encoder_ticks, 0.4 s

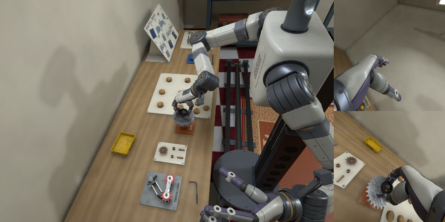R joints 66 14 -94 118 27 -102 101, 421 42 126, 3 0 -100, 100 -2 3, 39, tips 15 19 124, 24 72 125, 6 72 125, -10 43 56, -22 42 51. L joints -44 13 81 135 114 -22 29, 257 538 448, 95 -30 14, -24 -91 -35, 96, tips 15 12 123, 21 -106 124, 4 -106 125, -13 -107 122, -28 -104 102. Torso joints 778. Base. Camera 287 715 890, 21 -64 -74, -97 -21 -9
2796,2202,979,3392,2354,887,3197,39,15,19,124,24,72,125,6,72,125,-10,43,56,-22,42,51,1549,2192,2969,3581,3344,1794,2383,96,15,12,123,21,-106,124,4,-106,125,-13,-107,122,-28,-104,102,778,0,0,2048

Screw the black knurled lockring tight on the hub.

2850,2312,943,3436,2382,1171,2934,51,15,13,124,24,79,125,6,79,125,-10,41,60,-21,40,53,1548,2191,2969,3583,3343,1796,2384,96,15,12,123,21,-106,124,4,-106,125,-13,-107,122,-28,-104,102,778,0,0,2048
